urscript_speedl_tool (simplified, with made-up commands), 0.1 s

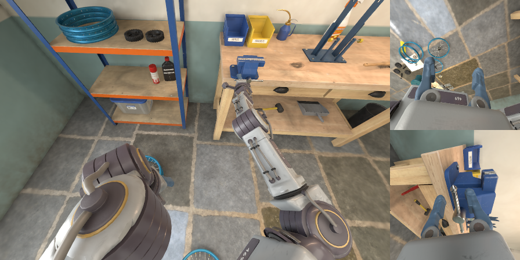R 244 513 653, 10 24 97, -9 -96 25, 37. L -95 358 49, 0 100 0, 74 0 67, 72. Base. Camera 1440, 0 84 54, 100 0 0

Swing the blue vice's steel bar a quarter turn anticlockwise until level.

right: speedl(in_tool([-0.004, 0.009, -0.202, 0.00, 0.00, 0.00]), a=5)
right: rq_move(77)
left: speedl(in_tool([0.000, 0.000, 0.000, 0.00, 0.00, 0.00]), a=5)
left: rq_move(0)
set_base([0.000, 0.000, 0.00])
